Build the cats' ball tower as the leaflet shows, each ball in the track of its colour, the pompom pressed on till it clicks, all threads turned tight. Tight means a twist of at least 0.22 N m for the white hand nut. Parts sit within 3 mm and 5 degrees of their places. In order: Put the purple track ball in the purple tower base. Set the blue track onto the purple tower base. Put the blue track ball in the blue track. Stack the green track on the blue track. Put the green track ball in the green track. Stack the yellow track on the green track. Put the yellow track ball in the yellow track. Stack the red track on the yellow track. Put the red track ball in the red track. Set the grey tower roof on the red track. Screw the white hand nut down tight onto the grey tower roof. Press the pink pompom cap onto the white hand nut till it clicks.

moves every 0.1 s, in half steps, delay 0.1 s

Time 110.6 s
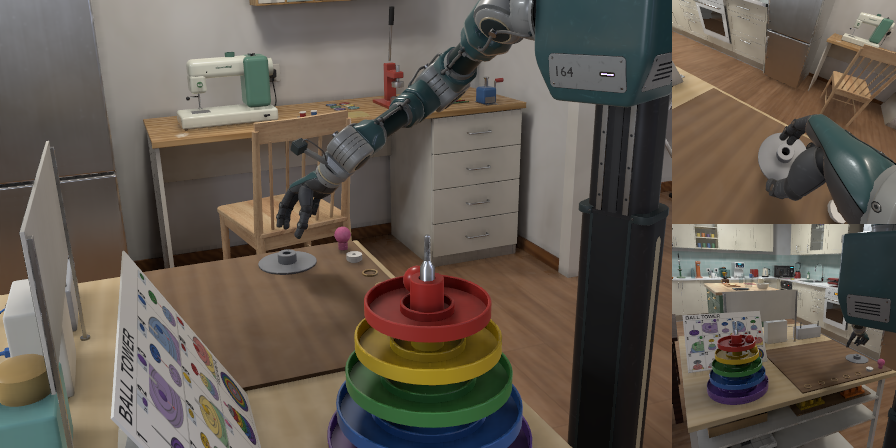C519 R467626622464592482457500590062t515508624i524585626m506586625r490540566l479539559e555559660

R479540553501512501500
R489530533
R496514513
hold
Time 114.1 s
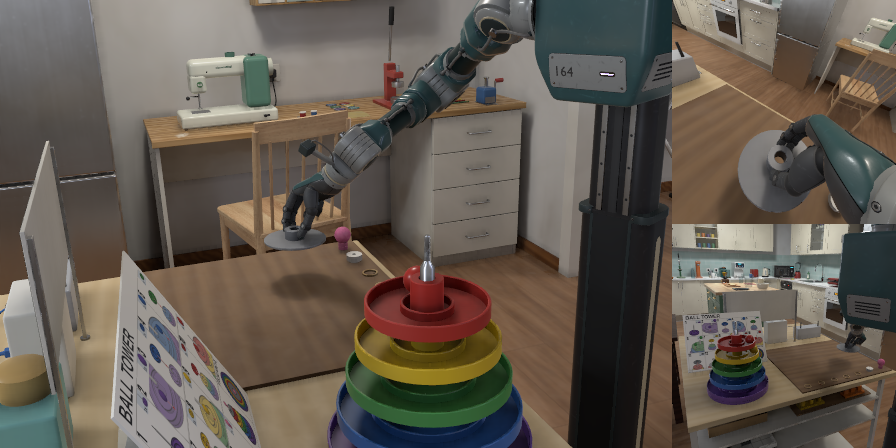C519 R472622609466592478445500584033t515522624i524569625m506570625r490542556l478542551e554558660

R535450402499472501500e466496490
R533450401500472500500e458498484
R535452399499472499500e455502478
R535452399500472500500e452508473
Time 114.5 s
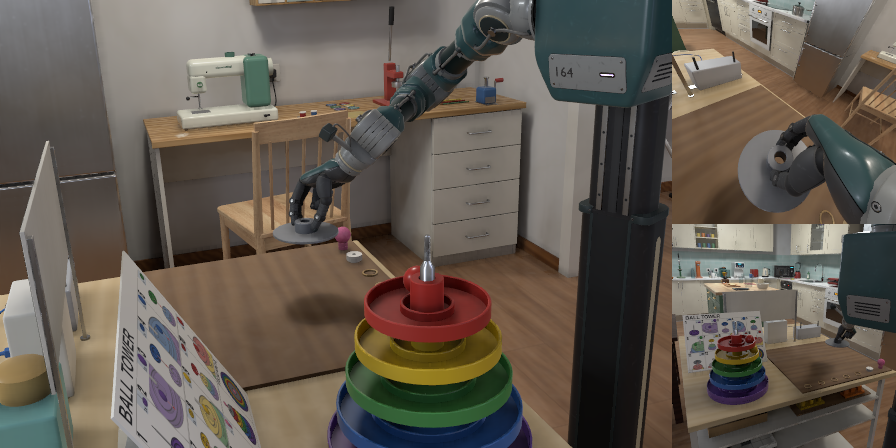C519 R480610587472592472428500570033t515521624i524569626m506570625r490543556l478542551e544558657

R536454401500472500500e453516465
R535452399500472500500e454524458
R535452399499472499500e458532448
R535452399497472500500e460538440
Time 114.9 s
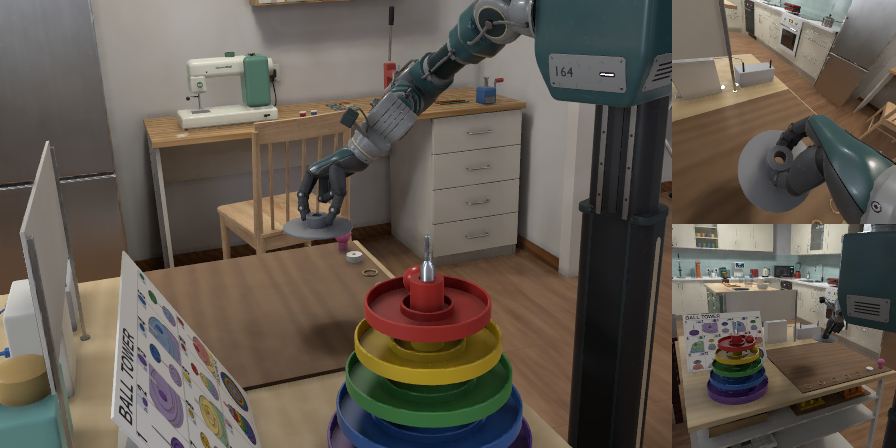C519 R487601566478592467416500555033t515521624i524569626m506570625r490543556l478542551e534563647

R535452399499470501500e463540431
R533450401500470500500e464540421
R533450401500472500500e465538414
R535450402499472501500e464534408
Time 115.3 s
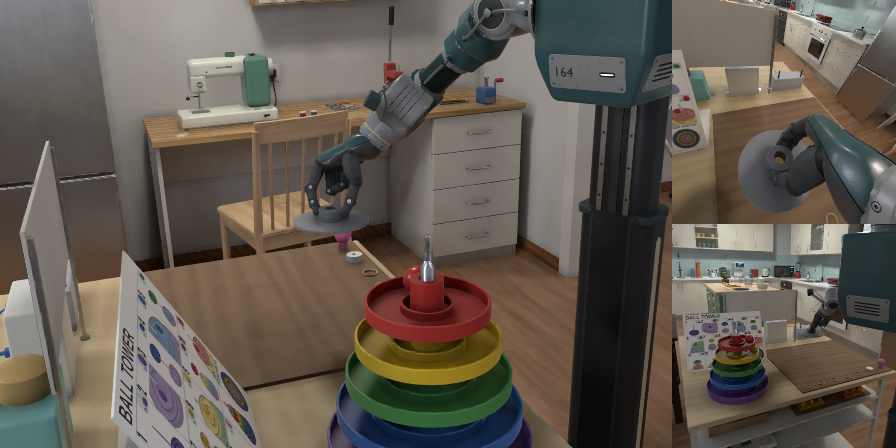C519 R493593548484592463408500539033t515521624i524569626m506570625r490543556l478542551e528570635

R535450402499472501500t504529491e464526403
R535448402500472500500e465520398
R533450401500472500500e471512395
R533450401499472501500e474504395
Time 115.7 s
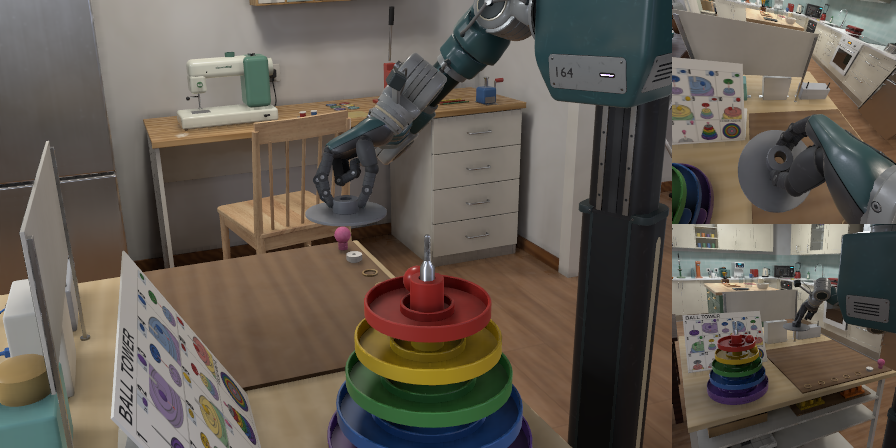C519 R500582525493592461402500518032t515521624i524569626m506570625r490543556l478542551e520577608

R535452402499472501500e475498396
R536454401500472500500e479492398
R536456398500472500500
R536458398499472501500
